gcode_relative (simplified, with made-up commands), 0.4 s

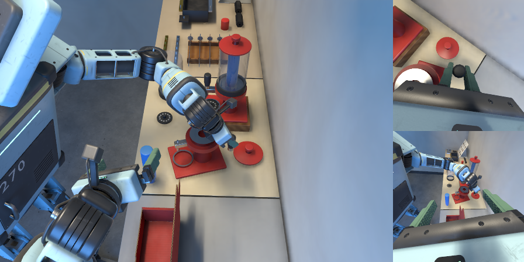R 446 -29 531, -16 89 -42, 89 31 32, 110. L 572 372 191, 42 36 -83, 65 -76 1, 25. Base. Camera 713 -379 1106, -22 62 -76, 94 34 1

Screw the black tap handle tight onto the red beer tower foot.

T2 G91 G1 X-92.5 Y-7.0 Z18.6 A-0.1 B0.0 C1.7 S0.0
